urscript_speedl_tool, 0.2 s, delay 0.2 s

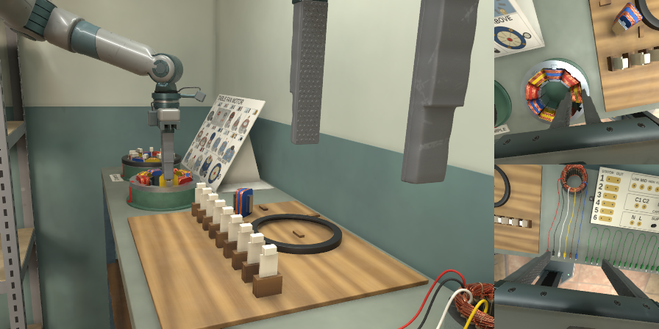R 79 45 294, 0 100 0, 37 0 -93, 128. L -195 244 997, 1 100 -1, 32 -1 -95, 24. Base. Camera 331, 1 21 98, 100 -3 0

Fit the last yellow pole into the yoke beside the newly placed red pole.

speedl(in_tool([0.000, 0.000, 0.000, 0.00, 0.00, 0.00]), a=5) # right
rq_move(0) # right
speedl(in_tool([0.000, -0.001, 0.006, 0.00, 0.00, 0.00]), a=5) # left
rq_move(228) # left
set_base([0.000, 0.000, 0.00])
